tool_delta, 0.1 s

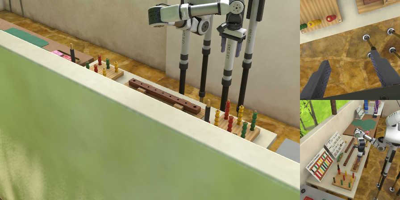R 373 787 1543, -1 100 -1, -75 0 66, 66. Base. Camera 1139, 0 57 82, 100 0 0

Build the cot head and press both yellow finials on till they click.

R521556502499501504483
